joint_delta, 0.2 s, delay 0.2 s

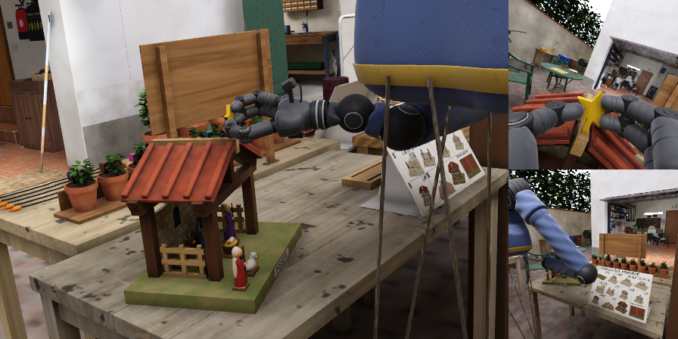R joints 22 38 -87 129 54 -22 84, 577 57 340, 85 52 -1, 50 -81 31, 21, tips 0 -24 159, 15 19 160, -15 19 161. Torso joints 912. Base. Camera -355 817 554, 73 -64 -26, -67 -73 -9

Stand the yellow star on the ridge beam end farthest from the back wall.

R499501500501500501499507t500496500i500504500m500504500 B500500500
